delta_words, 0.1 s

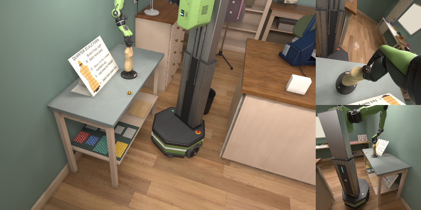R -171 763 1615, 0 100 -1, 71 -1 -71, 15, tips 15 26 124, 15 68 126, 6 45 63, -10 43 56. Base. Camera 1811, 4 64 77, 100 -6 0

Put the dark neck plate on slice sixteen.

R left 1 down 3 away 1 tipleft 1 close 15t501512497i502486497m500500500r500500500
